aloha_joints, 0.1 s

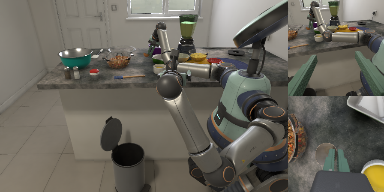R joints 86 18 41 72 -50 -111 39, 463 -609 1005, 33 -33 -89, -88 24 -41, 5. L joints 75 36 -24 92 -46 88 -27, 377 94 1147, -25 -94 -22, -97 23 7, 80. Torso joints 185. Camera 499 793 1434, 0 -88 -48, -100 0 -1
[1.307, 0.623, -0.421, 1.600, -0.800, 1.532, -0.469, 1.00, 1.509, 0.316, 0.713, 1.249, -0.866, -1.930, 0.684, 0.07, 0.185]

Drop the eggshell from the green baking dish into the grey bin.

[1.311, 0.622, -0.421, 1.597, -0.799, 1.532, -0.466, 1.00, 1.464, 0.198, 0.667, 1.305, -0.850, -1.917, 0.634, 0.09, 0.184]
